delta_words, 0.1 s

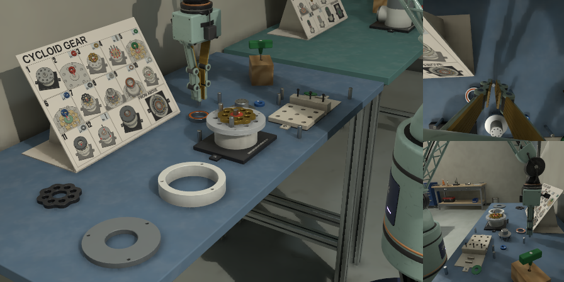R -46 603 1571, 0 100 0, 69 0 73, 10. Base. Camera 653, -1 44 90, 100 2 0

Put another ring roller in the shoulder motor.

R right 5 up 26 near 25 tipaway 0 close 10 B500500500
